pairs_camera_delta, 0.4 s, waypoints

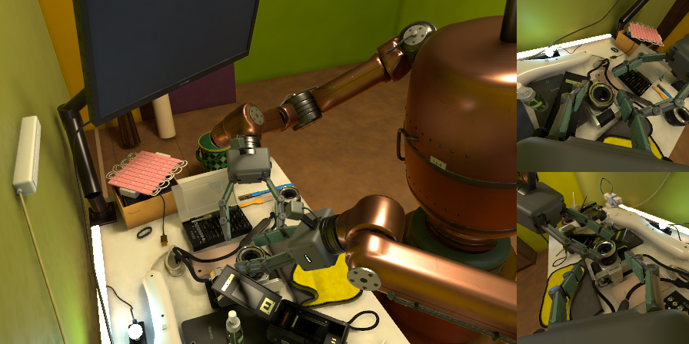R -10 122 845, 8 90 -42, -100 7 -4, 96. L -7 158 790, -71 29 64, 43 -55 72, 66. Camera 1466, -2 -80 -61

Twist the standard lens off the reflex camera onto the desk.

R: position x=+0 y=+0 z=+0 | L: position x=+0 y=+0 z=-1 grip=-20
